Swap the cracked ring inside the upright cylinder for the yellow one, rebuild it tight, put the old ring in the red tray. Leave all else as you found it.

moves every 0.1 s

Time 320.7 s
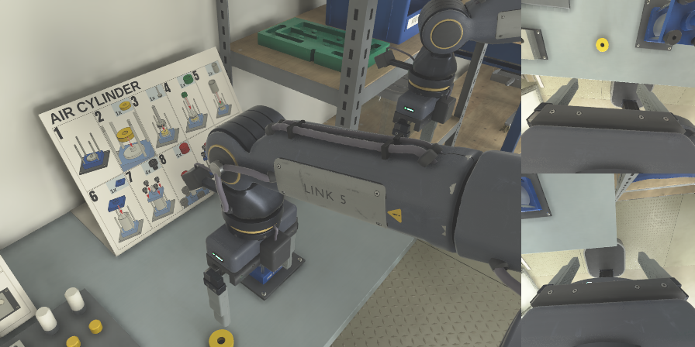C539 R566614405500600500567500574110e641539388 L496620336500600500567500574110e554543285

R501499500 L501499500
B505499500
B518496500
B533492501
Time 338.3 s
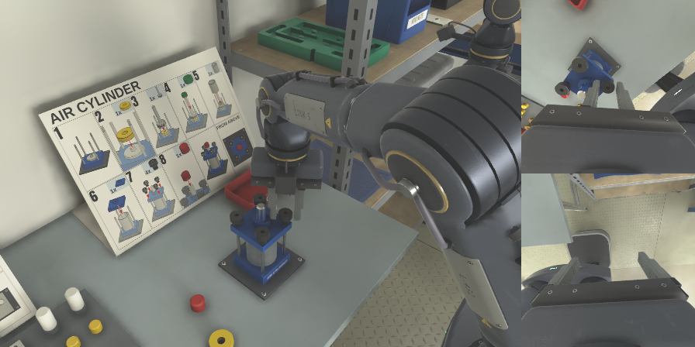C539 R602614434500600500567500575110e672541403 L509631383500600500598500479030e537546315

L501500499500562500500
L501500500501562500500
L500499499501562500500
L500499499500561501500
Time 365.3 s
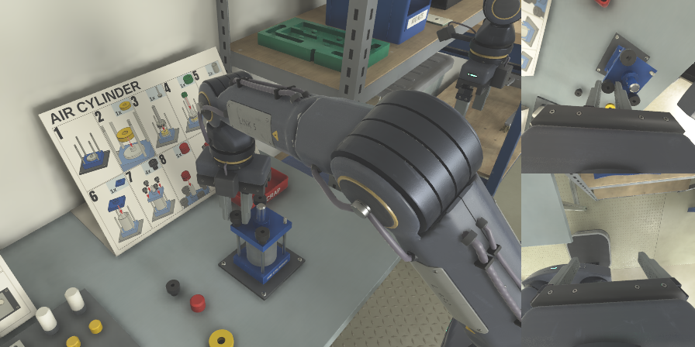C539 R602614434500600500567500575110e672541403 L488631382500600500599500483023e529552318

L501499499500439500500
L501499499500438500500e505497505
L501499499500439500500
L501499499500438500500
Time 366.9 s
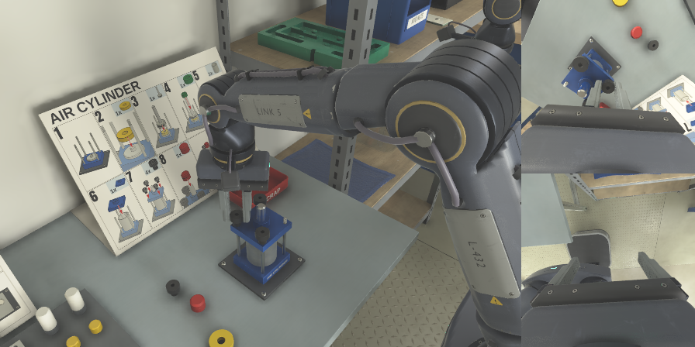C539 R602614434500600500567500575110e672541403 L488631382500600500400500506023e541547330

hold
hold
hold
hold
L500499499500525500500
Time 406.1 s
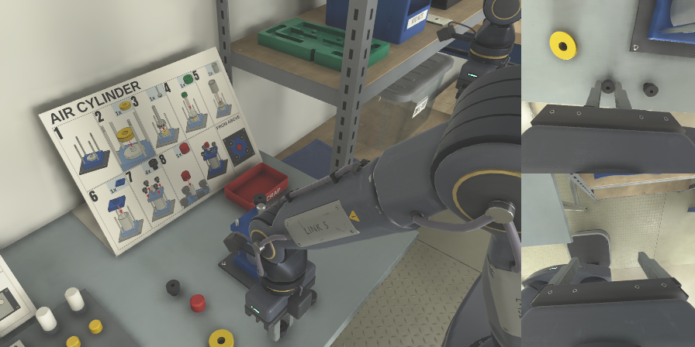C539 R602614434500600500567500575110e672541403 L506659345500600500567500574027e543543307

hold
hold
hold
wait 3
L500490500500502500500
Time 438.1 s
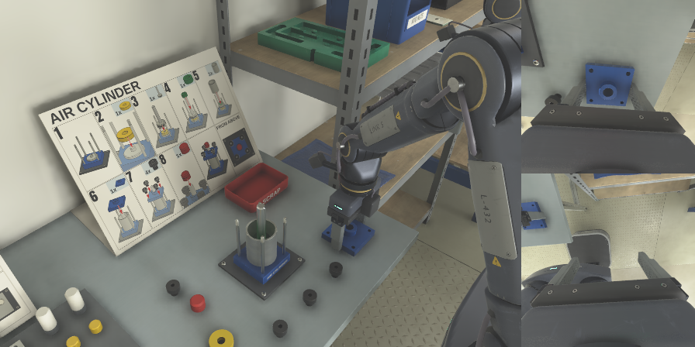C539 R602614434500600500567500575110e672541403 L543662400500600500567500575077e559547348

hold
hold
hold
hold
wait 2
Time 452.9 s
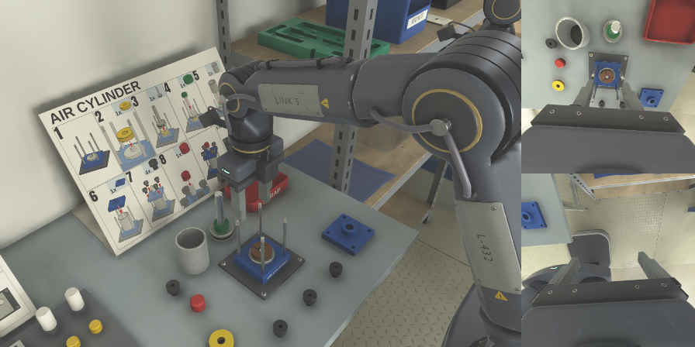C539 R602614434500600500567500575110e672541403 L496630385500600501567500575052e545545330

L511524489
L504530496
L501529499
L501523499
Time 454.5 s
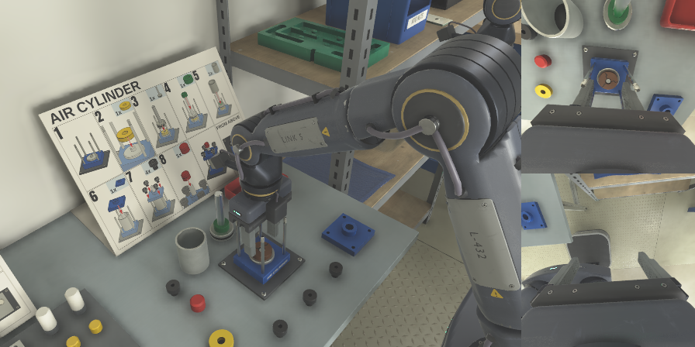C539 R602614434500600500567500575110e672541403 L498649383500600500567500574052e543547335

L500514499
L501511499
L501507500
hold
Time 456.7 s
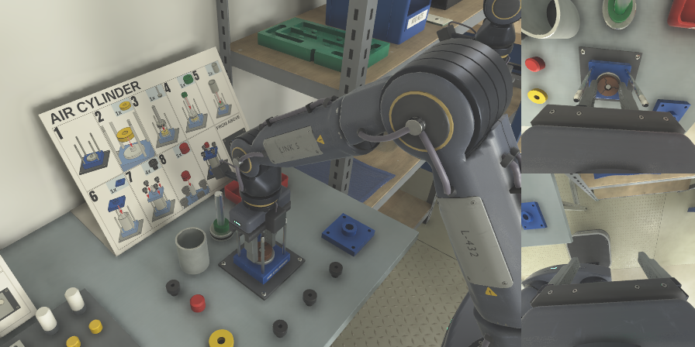C539 R602614434500600500567500575110e672541403 L498654383500600500567500575039e542549337

L501479499
L500470500
L500467500
L501465499
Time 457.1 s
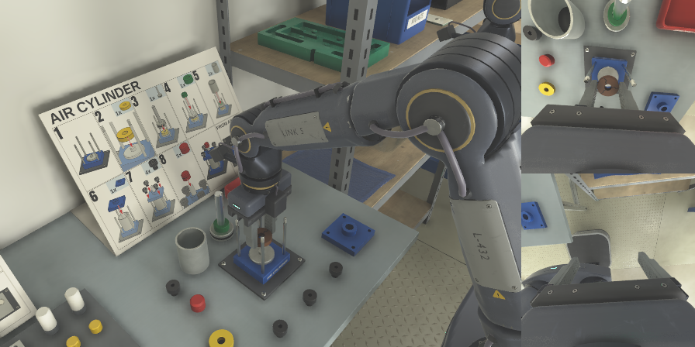C539 R602614434500600500567500575110e672541403 L498643383500600500567500575039e545546332

L501465500
L503469503
L506476508
L513484517
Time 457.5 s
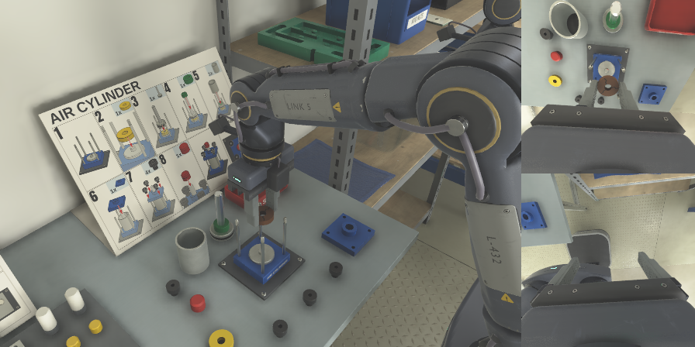C539 R602614434500600500567500575110e672541403 L499630384500600500567500575039e547544329

L519492525
L522499531
L522502532
L519507526
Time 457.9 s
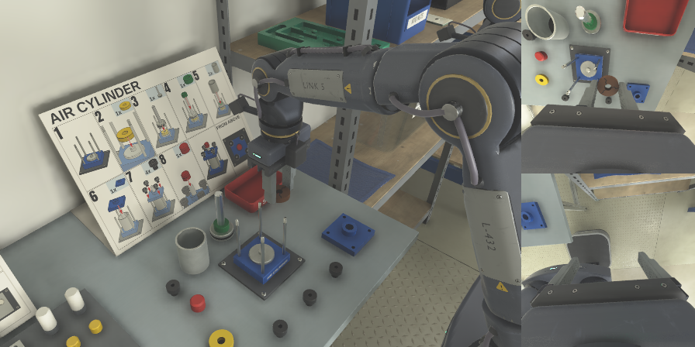C539 R602614434500600500567500575110e672541403 L508629396500600499567500575039e550545335

L515514520
L513527518501500500500
L514538520
L515543522
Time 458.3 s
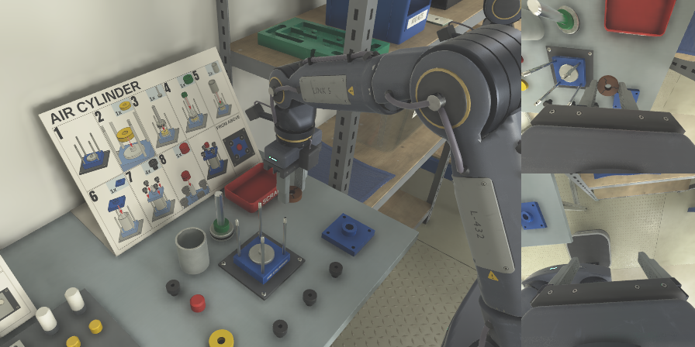C539 R602614434500600500567500575110e672541403 L514639405500600500567500575039e550548344

L516545522
L512541516
L508536510
L503525504e500510514
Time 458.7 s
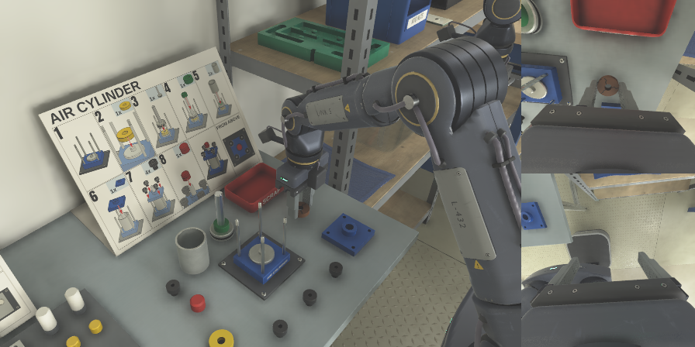C539 R602614434500600500567500575110e672541403 L519657413500600500567500575039e550555355

L501517500
L500508499
hold
hold
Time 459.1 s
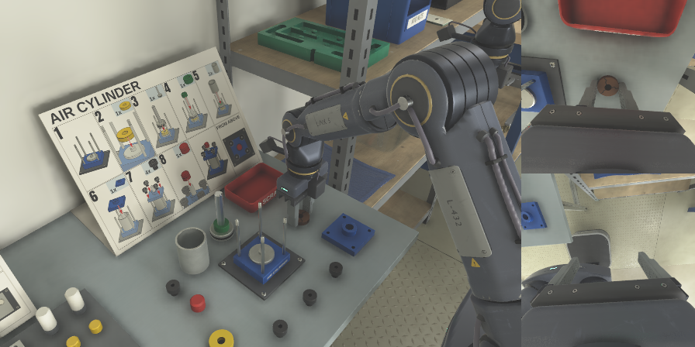C539 R602614434500600500567500575110e672541403 L519662413500600500567500575039e550557357

hold
L500499499500500500514
hold
hold
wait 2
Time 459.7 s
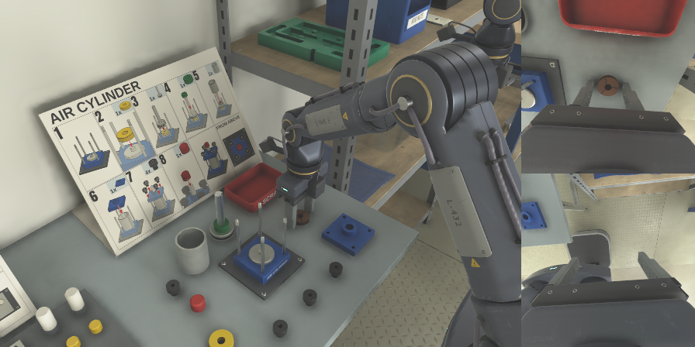C539 R602614434500600500567500575110e672541403 L519662413500600500567500575053e550557357

hold
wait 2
L500490498
L499479495
L496466489
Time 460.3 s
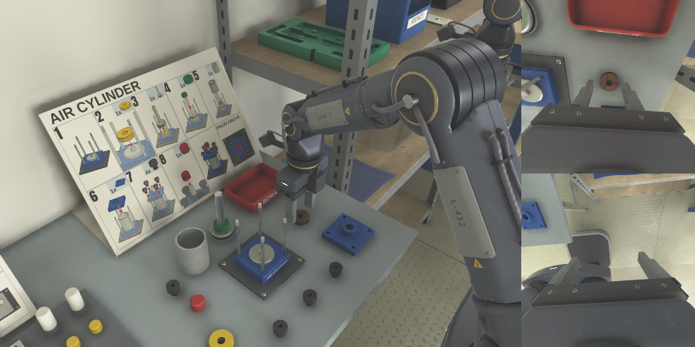C539 R602614434500600500567500575110e672541403 L519656412500600500567500574053e550555355

L492458482
L489453477
L488453474
L487458471
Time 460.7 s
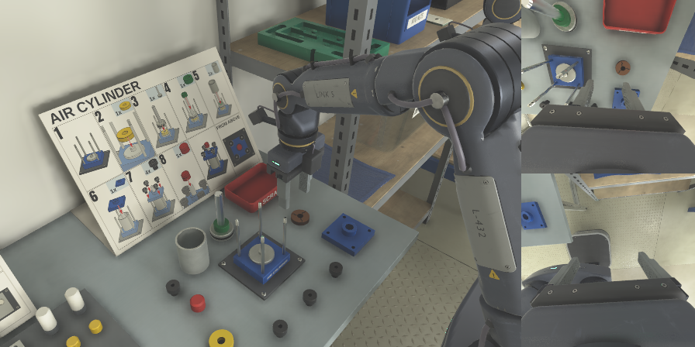C539 R602614434500600500567500575110e672541403 L514637402500600501567499575053e551547342

L485466468
L481478461
L478488456
L477496452
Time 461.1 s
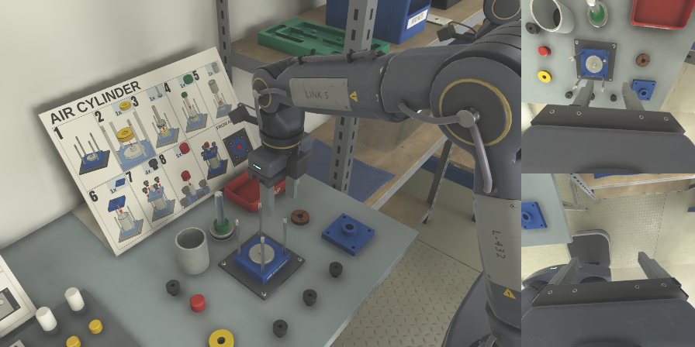C539 R602614434500600500567500575110e672541403 L505629386500600500567500574053e550543329

L475498449
L475500450
L475502450
L477508452
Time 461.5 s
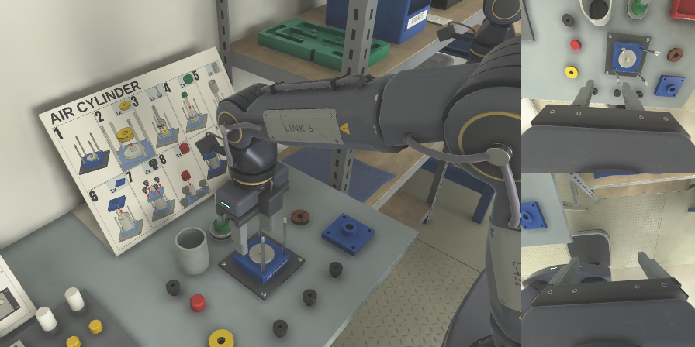C539 R602614434500600500567500575110e672541403 L494630365500600500567499575053e548541317

L478516455
L481528461
L483537465
L485540469
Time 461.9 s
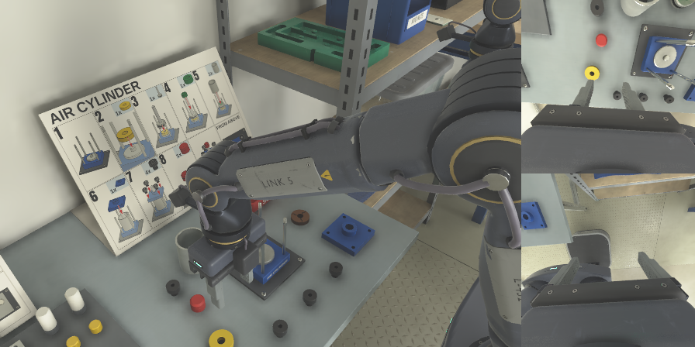C539 R602614434500600500567500575110e672541403 L486643349501600500567499574053e544542314

L487538472e484509508
L490530478
L493521484500500501500
L497509492
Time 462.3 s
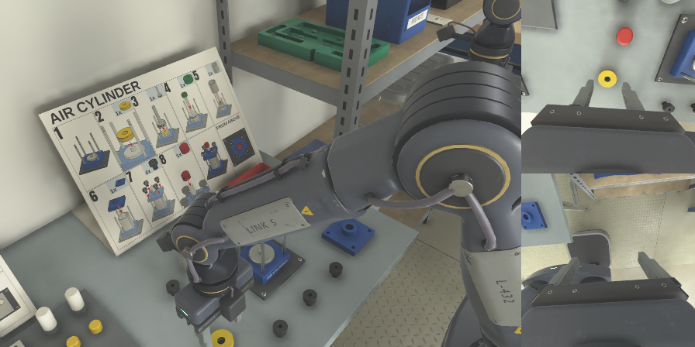C539 R602614434500600500567500575110e672541403 L482655341500600500567500574053e538546316

L500503497
hold
hold
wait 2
L500506501
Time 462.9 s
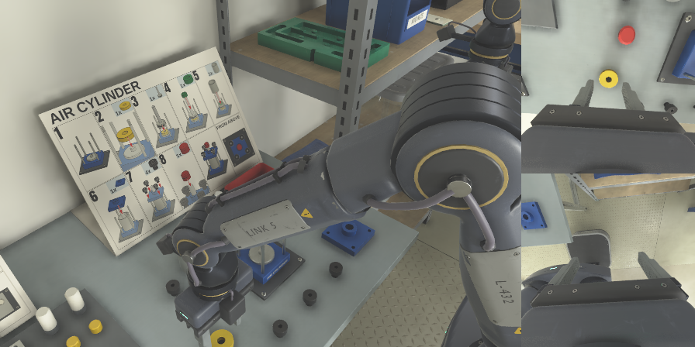C539 R602614434500600500567500575110e672541403 L482655341500600500567500574053e537546316

L500514502
L500518501
L500515500
L500509500
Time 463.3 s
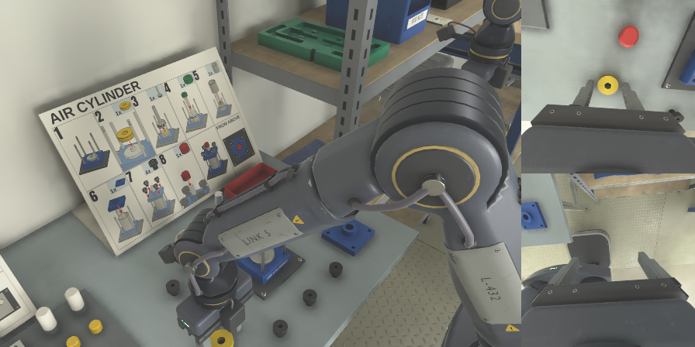C539 R602614434500600500567500575110e672541403 L482661341500600500567500574053e534548319

hold
hold
L501499499500500500460
L501499499500500500460
L501499500500500500460
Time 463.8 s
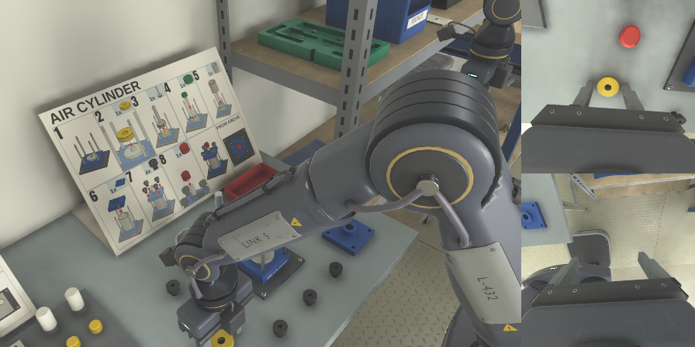C539 R602614434500600500567500575110e672541403 L482662341500600500567500575052e534549319

hold
L501499500500500500460
L500499499500500500490
L500499499500500500490
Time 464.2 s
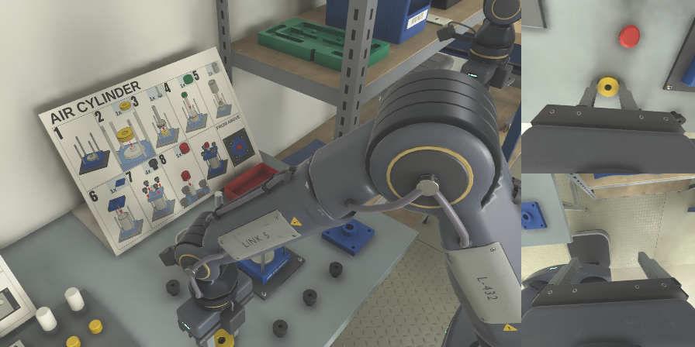C539 R602614434500600500567500575110e672541403 L482662341500600500567500575038e534549320

L501500499500500500490
L501500500
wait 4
L502489502
L503479505
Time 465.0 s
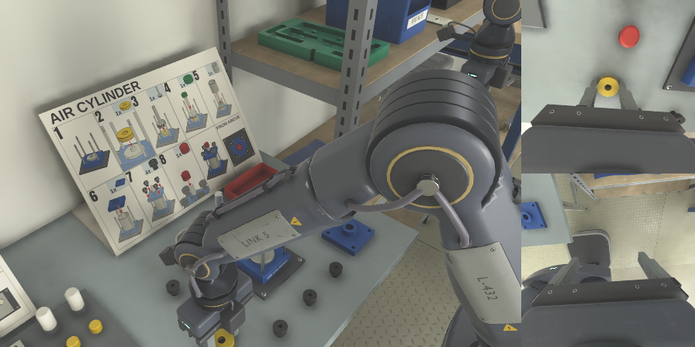C539 R601614434500600500567500575110e672541403 L482661342500600500567500574038e534548319

L506469513
L510463522
L512458529
L513455532
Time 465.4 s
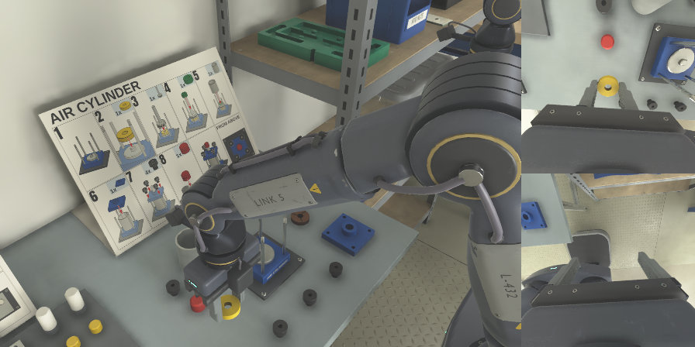C539 R602614434500600500567500575110e672541403 L485646350500600500567500575038e542544317

L513457531
L512462527
L510473522
L510483521
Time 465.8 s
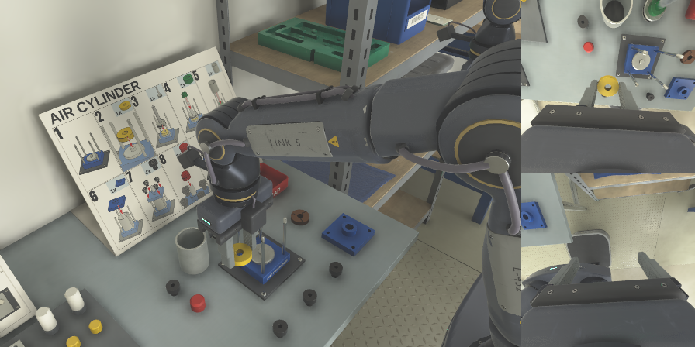C539 R602614434500600500567500575110e672541403 L490630362500600500567500575038e547542317

L512493528
L515498536
L515501538
L513505532
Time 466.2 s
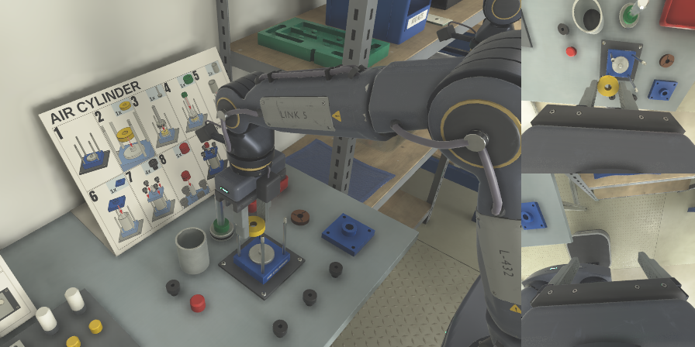C539 R602614434500600500567500575110e672541403 L496629376500600500567500575038e547543324

L510515522
L505525512e498505517
L502535504
L501540500
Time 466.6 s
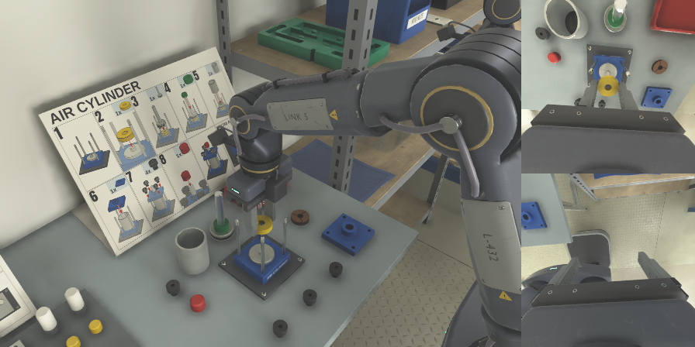C539 R602614434500600500567500575110e672541403 L498639383500600500567500574038e546545331

L501535499
L501525499
L500513499
L500504499
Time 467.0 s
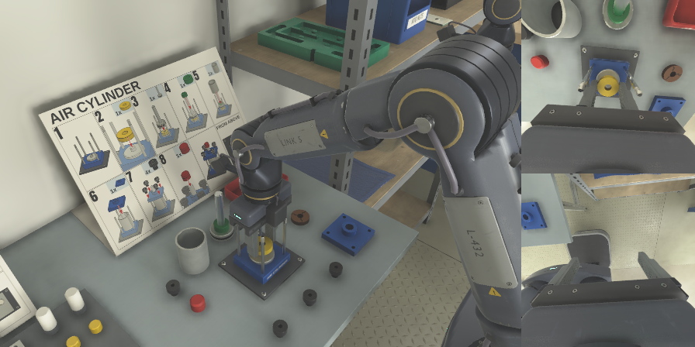C539 R602614434500600500567500575110e672541403 L498651383500600500567500575038e543548336

hold
hold
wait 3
L500503499
L500506499
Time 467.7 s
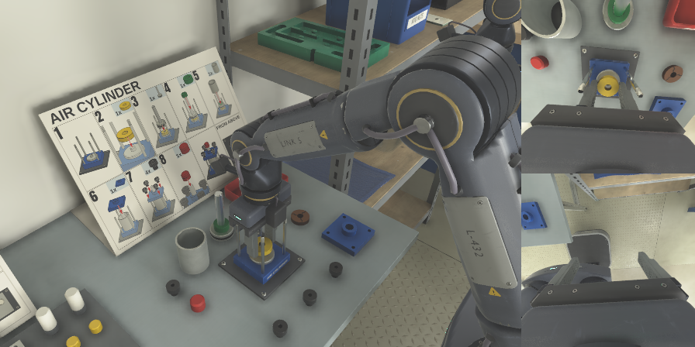C539 R602614434500600500567500575110e672541403 L498651382500600500567500575038e543548336

L500508499
L501507500
L501505499
hold
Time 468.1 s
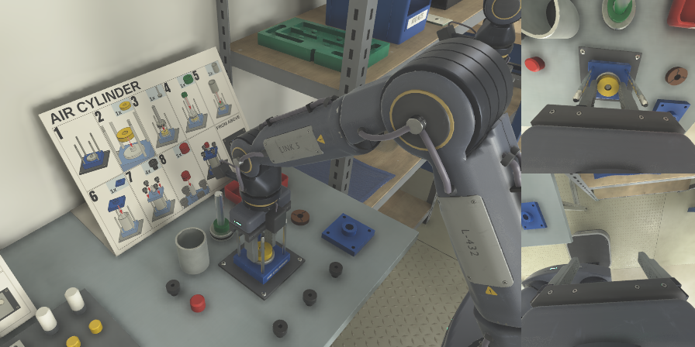C539 R602614434500600500567500575110e672541403 L498654383500600500567500574038e542549337

hold
hold
L500499499500500501515
hold
hold
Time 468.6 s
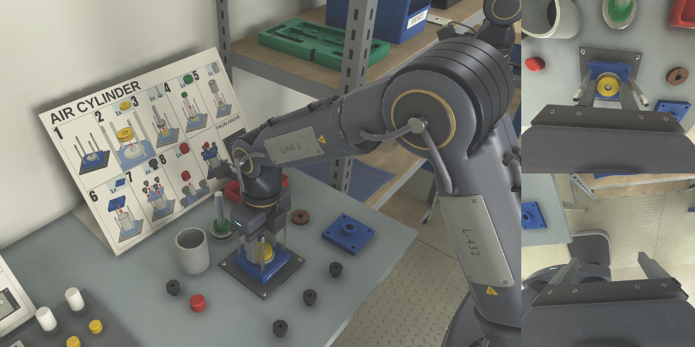C539 R602614434500600500567500575110e672541403 L498654382500600500567500574048e542549337

hold
hold
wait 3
L501491500
L501480500
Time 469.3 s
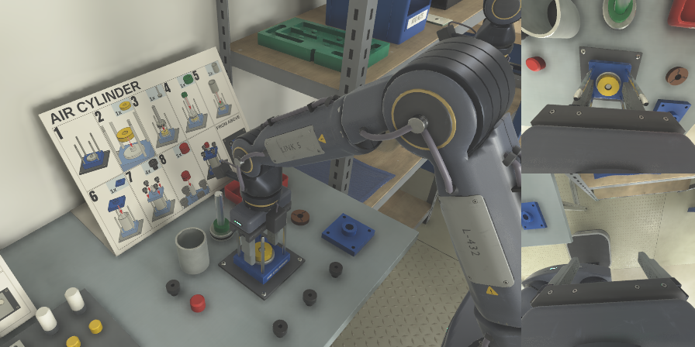C539 R602614434500600500567500575110e672541403 L498653383500600500567500574053e543548336

L501469499
L500462499
L500459500
L499464501
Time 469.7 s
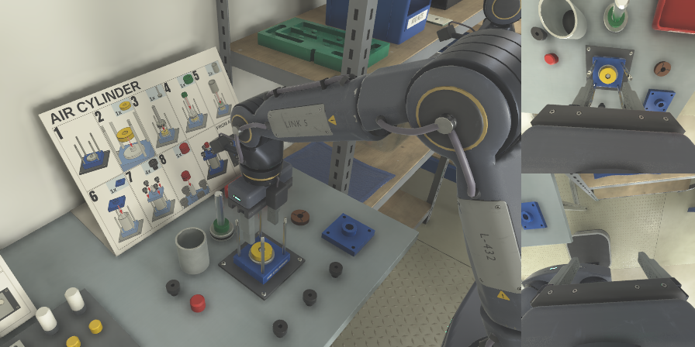C539 R602614434500600500567500575110e672541403 L498638383499600500567500574053e546545331

L493471506
L486480513500500499479
L478490521
L473497526
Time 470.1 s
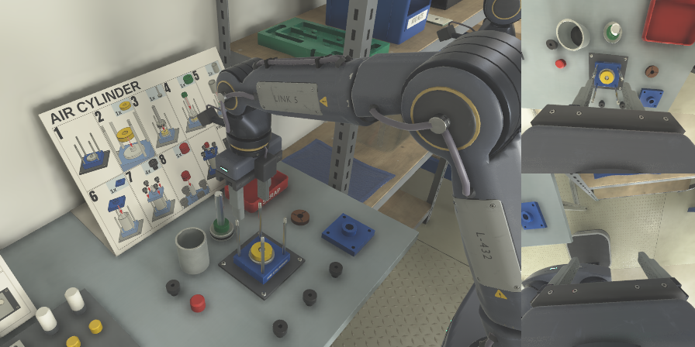C539 R602614434500600500567500575110e672541403 L492629388500600500567500575053e544547334

L469502530
L468504530
L475505524
L483503516
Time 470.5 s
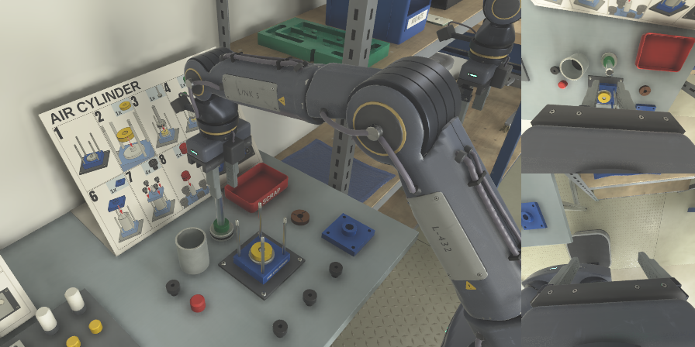C539 R602614434500600500567500575110e672541403 L480631400501600500567500575032e535558347

L492501508
hold
hold
hold
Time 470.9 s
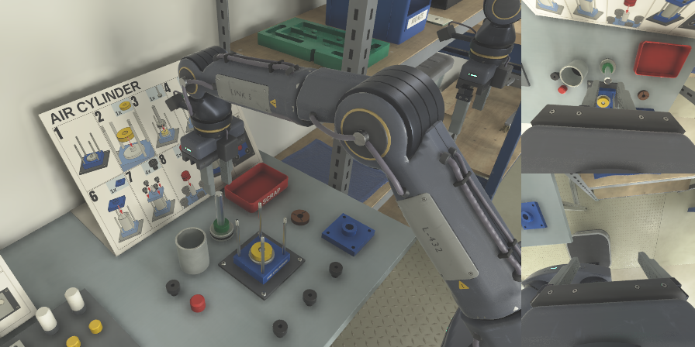C539 R602614434500600500567500575110e672541403 L478631403500600500567500575032e534561349

L500499499
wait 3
L500505499
L500511499
L500516499
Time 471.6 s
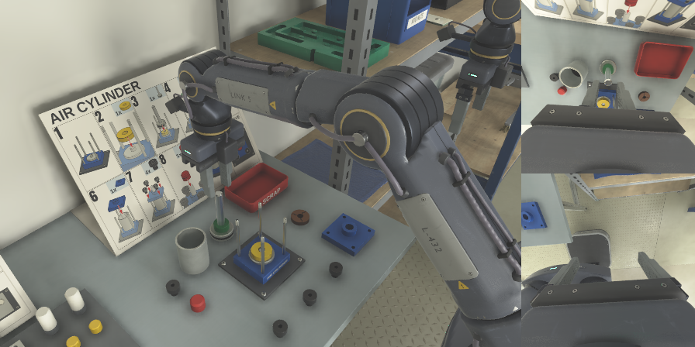C539 R602614434500600500567500575110e672541403 L478633403500600500567500575032e533561349

L501517499
L501516499
L500513500
L500506500
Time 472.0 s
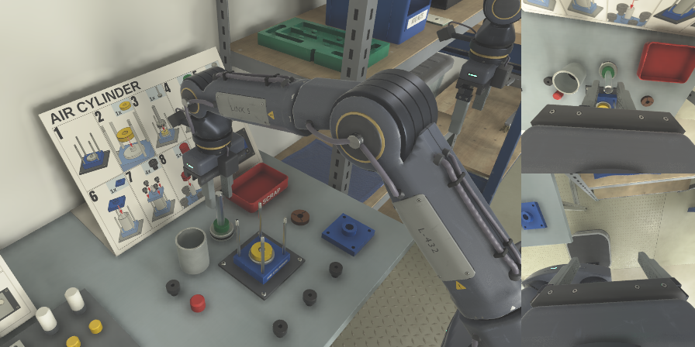C539 R602614434500600500567500575110e672541403 L478640403500600500567500575032e533562350

hold
L501499499
L501499499500500501467
hold
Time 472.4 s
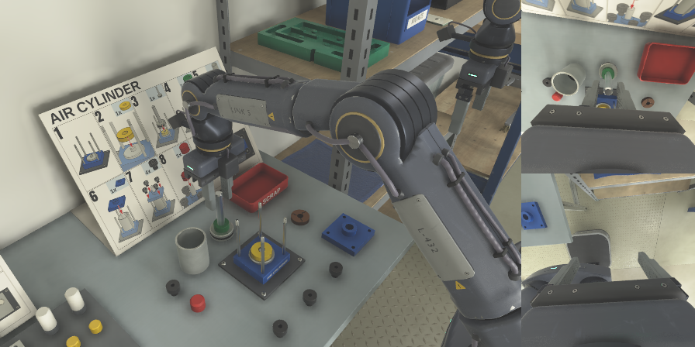C539 R602614434500600500567500575110e672541403 L478641403500600500567500575032e533562350

hold
hold
hold
hold
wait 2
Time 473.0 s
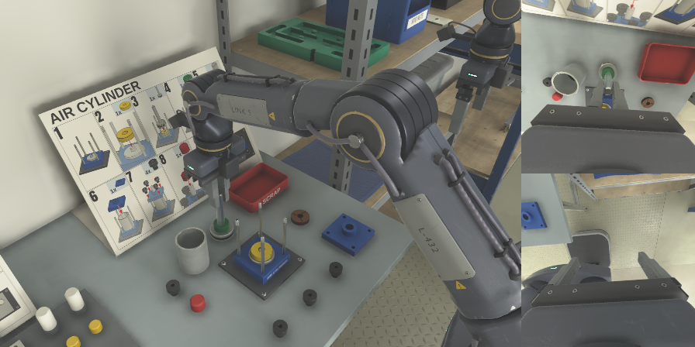C539 R602614434500600500567500575110e672541403 L478641403500600500567500575015e533562350

L501491498
L503480497
L507466493
L511455489
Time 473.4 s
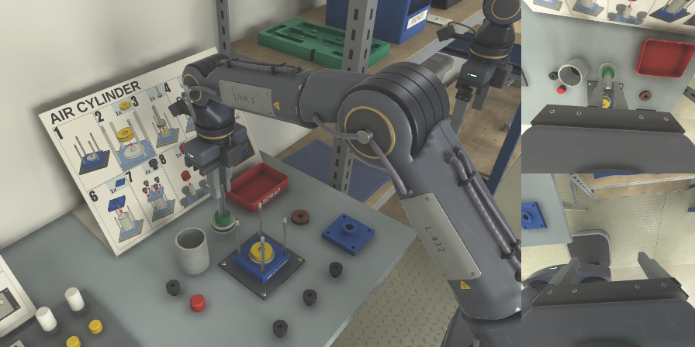C539 R602614434500600500567500575110e672541403 L479631401500600500567500575015e535559348

L514450486e515481486
L515451486e515482486
L516457485e514483484
L517465483e513483481
